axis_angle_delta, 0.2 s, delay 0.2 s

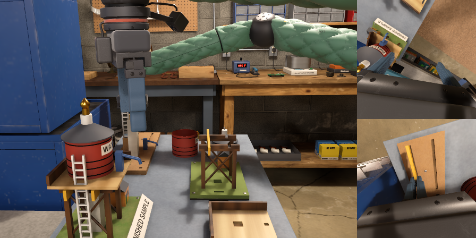R 757 -887 69, 0 0 -100, -94 33 0, 5. L 858 -160 298, 0 0 -100, 0 100 0, 110. Base. Camera 922 327 416, -26 -93 -26, -96 28 -2

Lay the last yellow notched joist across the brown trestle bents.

right position: -0.2 0.5 10.1; rotation: -0.63 0.73 -0.25 0.2; gripper: 0.0
left position: 0.0 0.0 0.0
base: 0.0 0.0 0.0
